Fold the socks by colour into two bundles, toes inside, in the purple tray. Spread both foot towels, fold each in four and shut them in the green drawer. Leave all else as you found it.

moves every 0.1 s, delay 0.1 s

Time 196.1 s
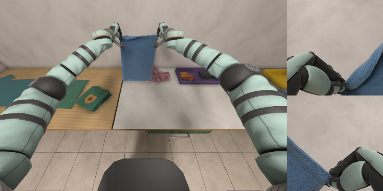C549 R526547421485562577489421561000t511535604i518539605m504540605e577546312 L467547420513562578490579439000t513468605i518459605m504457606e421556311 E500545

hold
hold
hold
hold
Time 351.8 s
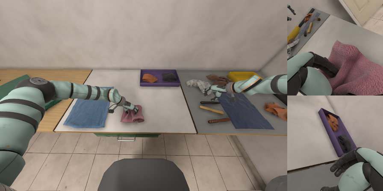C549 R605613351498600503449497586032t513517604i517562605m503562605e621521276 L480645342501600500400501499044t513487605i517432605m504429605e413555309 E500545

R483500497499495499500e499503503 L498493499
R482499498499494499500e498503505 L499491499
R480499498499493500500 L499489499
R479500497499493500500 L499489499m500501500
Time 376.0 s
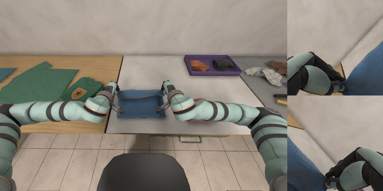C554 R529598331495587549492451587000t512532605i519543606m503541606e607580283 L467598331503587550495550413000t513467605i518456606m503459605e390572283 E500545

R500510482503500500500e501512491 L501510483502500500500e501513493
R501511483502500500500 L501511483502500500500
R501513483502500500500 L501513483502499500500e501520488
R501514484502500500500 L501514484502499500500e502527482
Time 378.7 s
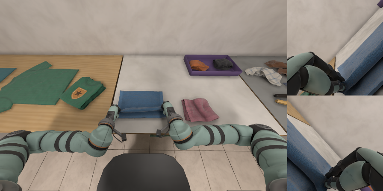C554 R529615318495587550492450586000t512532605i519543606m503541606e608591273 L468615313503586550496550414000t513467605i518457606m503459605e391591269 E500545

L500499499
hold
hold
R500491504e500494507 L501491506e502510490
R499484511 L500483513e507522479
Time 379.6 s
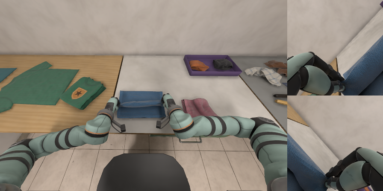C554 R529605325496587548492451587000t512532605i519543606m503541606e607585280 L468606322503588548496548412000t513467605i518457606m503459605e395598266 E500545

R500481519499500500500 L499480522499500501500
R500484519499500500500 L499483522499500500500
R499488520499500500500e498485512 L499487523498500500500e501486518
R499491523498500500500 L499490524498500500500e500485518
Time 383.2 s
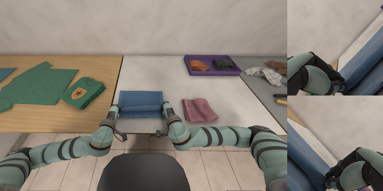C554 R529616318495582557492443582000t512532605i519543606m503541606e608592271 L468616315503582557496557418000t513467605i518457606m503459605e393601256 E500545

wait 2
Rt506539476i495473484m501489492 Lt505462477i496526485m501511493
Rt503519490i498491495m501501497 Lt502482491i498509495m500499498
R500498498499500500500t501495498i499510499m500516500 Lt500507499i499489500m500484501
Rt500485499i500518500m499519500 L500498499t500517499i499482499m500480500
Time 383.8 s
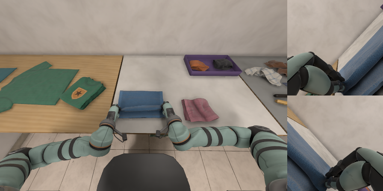C554 R529616318495582557492443582000t512532605i519544606m504544605e608592271 L468616315503582557496557418000t513466605i518455606m503457605e393601256 E500545

Rt501482500i499520499m499518500 L500498498499500500500t500520500i500482499m501480500
R500498498m500510500 Lm500490499
R500498498499500500500t500494500i499505499m500503500 L500498499499500500500t500506500i500496500m500497500
R500498498t500499500i500499500 L500498499
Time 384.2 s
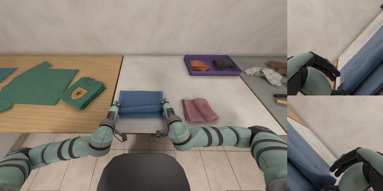C554 R529616318495583556492444583035t513516604i518564605m503563605e608592271 L468616315503583556496556417035t513484604i518437605m504437605e393601256 E500545

R500498498499500500500 L500498499499500500500t500499500
L500498498
Rt500501500
R500498498
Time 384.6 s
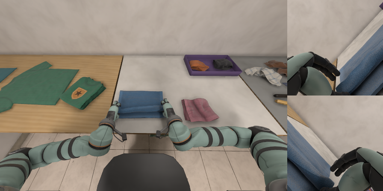C554 R529616318495584554492445583033t513516604i518562605m503562605e608593271 L468616314503584555496555416034t513484604i517438605m503438605e393601255 E500545

R500498498499500500500
hold
hold
hold
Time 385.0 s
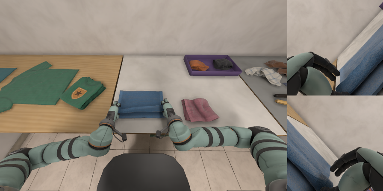C554 R529616317495584554492446584033t513517604i518562605m503562605e608593271 L468616314503584555496555416033t513484604i517438605m503438605e393601255 E500545

hold
R499499501 L499498500 B499499500
R498499502 L498498502 B497498500
R497498503 L497499504 B495497500
R495498505 L495499505 B494495500
R494498507 L493498507 B492493500
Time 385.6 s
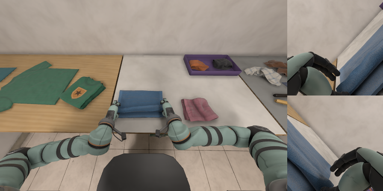C554 R528616319495584554492446584033t513517604i518562605m503562605e607593271 L467616316503584555496555416033t513484604i517438605m503438605e392600255 E500545

R494498509 L493498509 B490493500
R493499509 L493498509 B489492500
R491499510e491498511 L492498509 B489491500
R491498511e490498512 L491498511 B489491501
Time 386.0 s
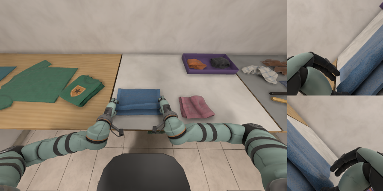C554 R525616323495584554492446584033t513517604i518562605m503562605e604593275 L464616320503584555496555416033t513484604i517438605m503438605e389596257 E500545

R491498511e491499509 L491499512 B488491501
R491499511e491499508 L491499511 B488491500
R492498509e491499508 L492498509 B489491500
R493498508e492499508 L492498508 B490492500
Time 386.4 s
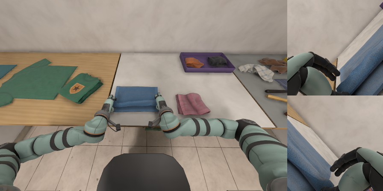C554 R521616329495584554492446584033t513517604i518562605m503562605e600593279 L460616326503584555496555416033t513484604i517438605m503438605e386592258 E500545

R493499508 L493498508 B491493500
R494499507 L494499507 B492494500
R495498505 L495499505 B494495500
R497498503 L497498503 B496497500
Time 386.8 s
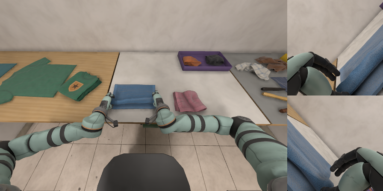C554 R518616332495584554492446584033t513517604i518562605m503562605e596593281 L457616329503584555496555416033t513484604i517438605m503438605e384589259 E500545

hold
R499499500
R499499500 L499499500499500500500
hold
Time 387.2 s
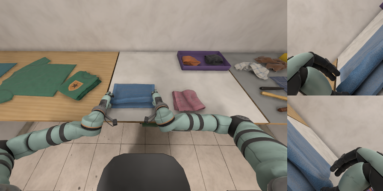C554 R517616333495584554492446584033t513517604i518562605m503562605e596593282 L456616330503584554496555416033t513484604i517438605m503438605e384588260 E500545

hold
hold
R501497499496499500500t500494500i500506500m500506500 L502497500496501500500t500505500i500494500m500495500
R501496500491498499500t500489500i500512500m500511500 L502496501491502501500t500511500i500489500m500489500
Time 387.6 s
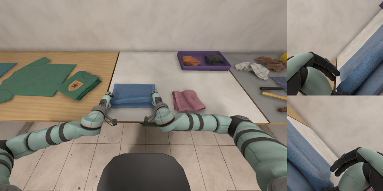C554 R517616333495585553492447584033t513517604i518562605m503562605e596593282 L456616330503585553496553415034t513484604i517438605m503438605e383587261 E500545

R502495501488497498500t500484500i500516500m500516500 L503495502488503501500t500516500i500484500m500484500
R502495502487496498500t500483500i500516500m500516500 L503495502486504501500t500517500i500484500m500483500
R502495502486496498500i500511500e503484511 L503495502486504501500
R502495501486497498500e502483512 L504495501486504502500m500494500
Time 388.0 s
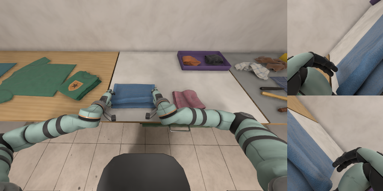C554 R518615333495593536486464592067t513500604i518579605m503579605e597587286 L457615330504593536490536407068t513500605i517420606m503420605e383582267 E500545

R501495500487497498500 L504495501487503502500
R501496501488497498500 L503496502488503502500
R501498501489497498500 L502498502488503501500
R501499501489497498500 L502499501489503501500
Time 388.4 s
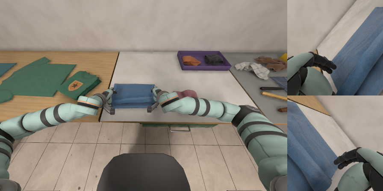C554 R518614333497599517481483597075t513495604i518583605m503583605e597582289 L458614331502599517485517403075t513505604i517417605m503417605e384576273 E500545

R501500501489497498500 L502500501489503502500
R501502501490497498500 L502502502489503502500
R501503502490497497500 L503502502490503502500
R501503502491497497500 L502502502491503502500
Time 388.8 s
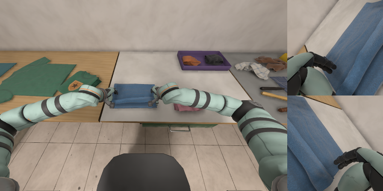C554 R519615334500600500476500597075t513495604i518583605m503583605e596578292 L459615331500600500480500402075t513505604i517417605m503417605e386573278 E500545

R501503502492498498500 L501503502492502502500
R500503501493498498500 L501503501493502501500
R500501501495498499500 L502501500495501501500
R501500500 L502500499497501501500
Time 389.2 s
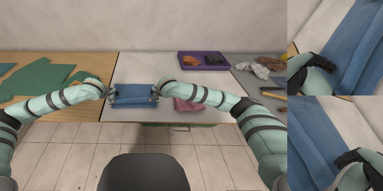C554 R519617334503599488473512596075t513495604i518583605m503583605e595576294 L460617332497599488477488403075t513505604i517417605m503417605e389572281 E500545

R501500497499500500500 L502500497
R500499494 L502499495
R499498491 L501498491
R499498488 L501498487
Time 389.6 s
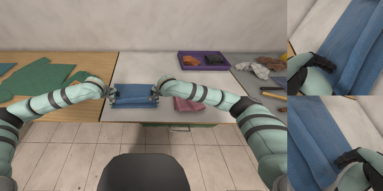C554 R519617333503599487473514595075t513495604i518583605m503583605e595576294 L460617330497599486476486404075t513505604i517417605m503417605e388572281 E500545

R499499486 L502498485
R499499484 L502499484
R499498484 L502499485
R498498484 L502498486
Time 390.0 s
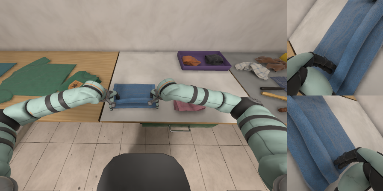C554 R518617327503599487473513595075t513495604i518583605m503583605e596577293 L461617324497599487476486404075t513505604i517417605m503417605e387572279 E500545

R497498485 L502498486
R497498486 L502498487
R496498486 L502498488
R495497485 L503497488
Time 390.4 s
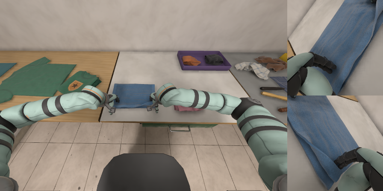C554 R517617321503599487473513595075t513495604i518583605m503583605e595577293 L461617319497599487476486404075t513505604i517417605m503417605e386572278 E500545

R495497486 L503497488
R495496487 L502497488
R496496486501500500500 L502497487501500500500
R497496486 L502496487
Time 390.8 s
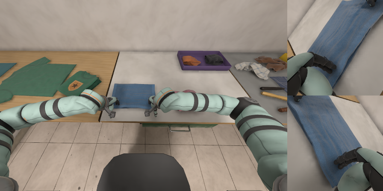C554 R514616315503599487473513595075t513495604i518583605m503583605e594578294 L462616314497599487476486404075t513505604i517417605m503417605e386572278 E500545

R497496487502500501500 L502495488502500499500
R498496489502500501500 L502496489503500499500
R499497493 L501497493
hold
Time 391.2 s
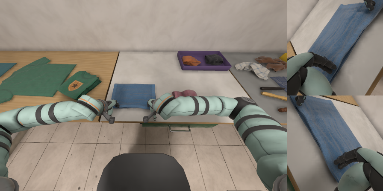C554 R513615310502599490473510596075t513495604i518583605m503583605e593578294 L463615309498599490476490403075t513505604i517417605m503417605e385572276 E500545

hold
hold
hold
hold
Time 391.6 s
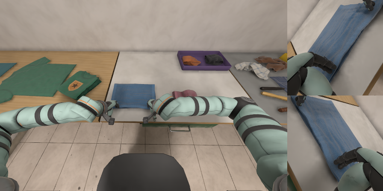C554 R513615310503599490473511596075t513495604i518583605m503583605e593578294 L463615309498599490476490403075t513505604i517417605m503417605e385572276 E500545

R499488499504497501500t500507500i500494500m500494500 L498489502503504499500t500493500i500505500m500505500
R497479500507494502500t500513500i500488500m500489500 L496479506506508499500t500488500i500511500m500511500
R496477500507492502500t500513500i500488500m500488500 L496477509507511498500t500488500i500511500m500512500
R495479501505491502500t500513500i500488500m500488500 L496480511505513498500t500488500i500511500m500512500
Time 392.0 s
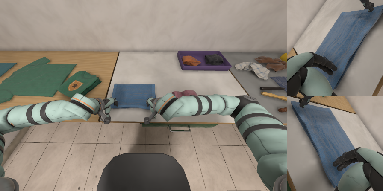C554 R512608311501600498465503594055t513506604i518573605m503574605e593575295 L462608312499600497466497406056t513495604i517426606m503426606e381567274 E500545

R493486503503490501500t500513500i500488500m500488500 L495486514503513499500t500488500i500511500m500512500
R491492503501489501500t500505500i500498500m500499500 L496492518501514499500t500489500i500511500m500511500
R488495503500488501500t501517497i500490498m500495498 L497495523500515500500t500490499i500505499m500503499
R485496504500486500500t500501500i500496500m500496500 L497495527501516500500t500501500i500502500m500502500
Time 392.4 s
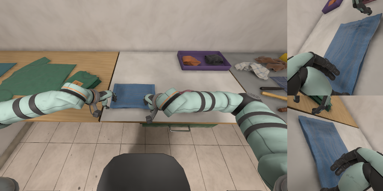C554 R507605313500600500450500586036t513517604i518564605m503566605e593574296 L460605321500600500446499416032t513483604i517438605m503438605e379562272 E500545

R483496504500485500500t499502500m500495500 L497495529501516500500t500501500i500502500m500501500
R482496504500484500500m500496501 L496496529501516500500t501487497i500512498m500507499
R480496504500484501500t501512498i500493499m500497500 L497497529500517500500t500499500i500502500m500502500
R479497504500484501500t500499500i500499500m500499500 L498497529500517500500t501490498i500506499m500504499
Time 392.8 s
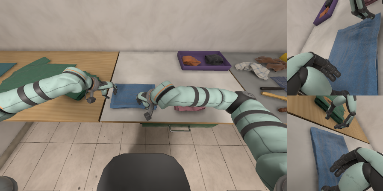C554 R499603315500600500430500572027t513521604i518559605m503560605e589574298 L458604334500600500427500432020t513476603i517445604m503441605e381562276 E500545

R479498505501484500500i500501500 L498497527501516500500t499505501i500495501m500498500
R478498505501484500500 L499498524501516500500
R476499506500484501500t500497501 L500499520501516500500
R475501507500483501500 L500501519501515501500
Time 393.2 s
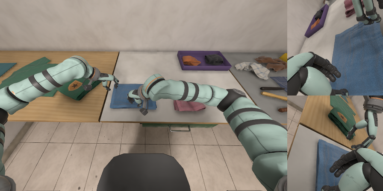C554 R489603318500600500415500552029t513519604i518560605m503560605e581574301 L458603345501600500412500452027t513480604i517441605m503440605e387563282 E500545

R472504508500483500500 L500504518501515501500
R470506510500483500500 L501506518501515500500
R469507510501482501500 L501508517500515500500
R468509510501483501500 L501508515500514501500
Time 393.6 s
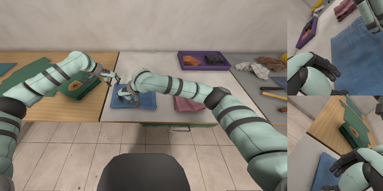C554 R475606322500600500404500527029t513519605i518560605m503560605e569574303 L458607354501600499404500473028t512481604i517440605m503439605e395567289 E500545

R469509510501484501500 L501508514501513501500
R471508509501484500500 L501508513501513500500
R475507508500486500500 L501507511501512500500
R479505507500489501500 L501505509501509501500
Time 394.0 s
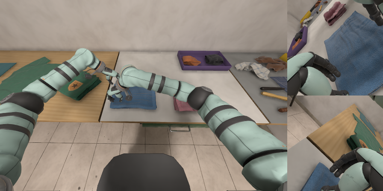C554 R462611327501600499400501504029t513519605i518560605m503560605e553574303 L458611360501600500400501493028t512481604i517440605m503439605e404569295 E500545

R488502503501494501500 L501502505500505501500
R497499500501498500500
hold
hold
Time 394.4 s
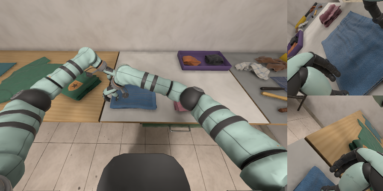C554 R459612328500600500400500498029t513519605i518560605m503560605e549574303 L458612362500600500400500498028t512481604i517440605m503439605e406568297 E500545

R501499498
hold
hold
L501498500
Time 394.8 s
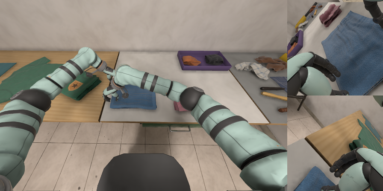C554 R459612328500600500400500498029t513519605i518560605m503560605e549574303 L458612362500600500400500498028t512481604i517440605m503439605e406568297 E500545

hold
hold
hold
R502504498 L502504499
R503511498 L503510499
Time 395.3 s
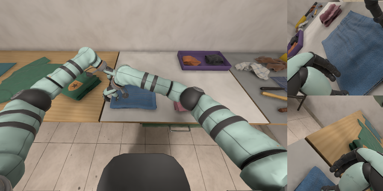C554 R459612328500600500400500498029t513519605i518560605m503560605e549574303 L458612362500600500400500498028t512481604i517440605m503439605e407569297 E500545

R503513498 L503512499
R502512497 L502512499
R501509498 L501509499
R501506499 L501506499
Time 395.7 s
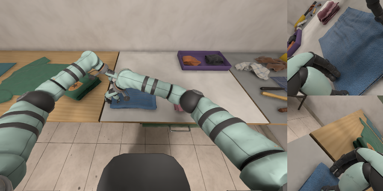C554 R459618327500600500400500498029t513519605i518560605m503560605e549578301 L459618362500600500400500498028t512481604i517440605m503439605e409572297 E500545

R501504499 L501504499
R502503499 L501503498
R502503499 L500503498
R501503499 L500502499t500501500
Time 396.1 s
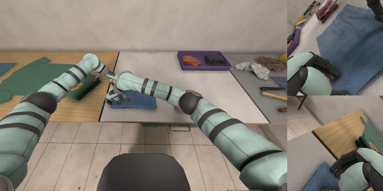C554 R459620328500600500400500498029t513519605i518560605m503560605e549579301 L459621362500600500400500498028t512481604i517440605m503440605e409573297 E500545

L501501499m500500501
Lt501501501
Li501499500
L500501499t501501501
Rt500504499i500498500m500498500 Lt501498500i500502500m500503500
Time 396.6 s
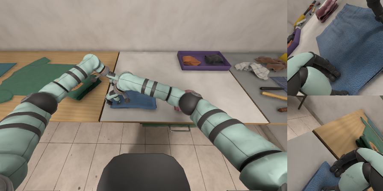C554 R459621328500600500400500498028t512519605i518560605m503560605e549579301 L458621363500600500400500498028t512481605i518441605m503440605e409573297 E500545

R502502499t500506500i500496500m500496500 L501501499t500494500i500504500m500505500
Lm500505500
Ri500495500m500496500 L501501499i500505500m500505500
R503502500t501505500i500495500m500496501 L502501499t500494500i500504500m500505500
Rt501506499i500495500m500496500 Lt500494500i500505500m500505500
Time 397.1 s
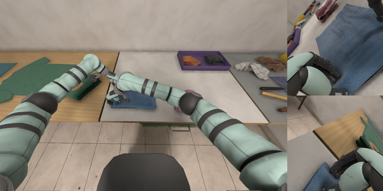C554 R459621328500600500400500498020t512523605i518555605m503556605e549579301 L459621363500600500400500498018t513476605i518445605m503445605e409573297 E500545

R503502500t501506499i500495500m500496500 L502501499t500494500i500505500m500505500
R503502499t500506500i500495500m500495500 L503501499t500493499i500505500m500506500
R503502499i500494500 Lt500493499i500505500m500506500
R503502500t500505500i500494500m500495500 L502502499t500492499i500506500m500506500
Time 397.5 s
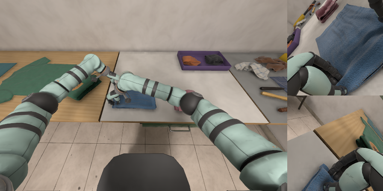C554 R460621328500600500400500498012t512527605i518551606m503552605e550579301 L460621363500600500400500498009t513472605i518450606m503451606e410573298 E500545

R504502500t501507500i500494500m500495500 L502502499t500498499i500506499m500506499
Rt500507499i500493499m500494499 L502502500i500507499m500507499
R503502500t500508499i500492498m500494499 L502502500i500507499m500502499
R504503500t501511496i500491497m501496498 L502502499
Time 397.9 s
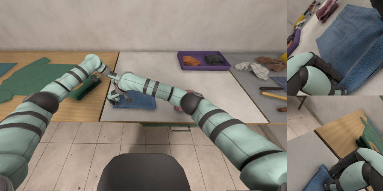C554 R461621328500600500400500498006t512529606i518548606m503549606e551579301 L461621363500600500400500498007t513475605i518455606m503455606e410573298 E500545

Rt503527488i498481492m501491496 L502502499m500502499
Rt506539477i497472485m501486493 Lt502480493i499510495m501507497
R503502499t507542473i496470482m501484492 Lt504465484i498519489m501511494
R503502499 L501502499t506456474i497525483m501514491
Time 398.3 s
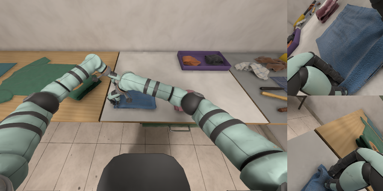C554 R461621328500600500400500498003t512531605i518546606m502547605e551579301 L461621363500600500400500497004t513473605i518457605m504456605e410573298 E500545

Lt506458475i497525484m500514492
hold
Rt507542473i497470482
R502502500500500500500 L501501500t506459475i497526484
R503498500 L502497499m500515492
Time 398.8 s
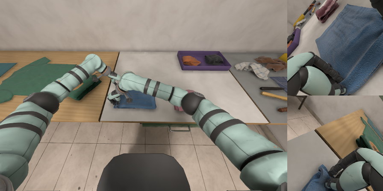C554 R462621328500600500400500498002t512531605i518546606m501546605e551579301 L461621363500600500400500497002t513472604i518457605m505457605e411573298 E500545

R504494500500500501500 L502494499500500501500
R504491499500500502500 L503490500500500502500t506459475i497527484
R503488498500500502500 L503487499500500502500t506458474m501515491
R503486498500500502500 L503485498500500502500
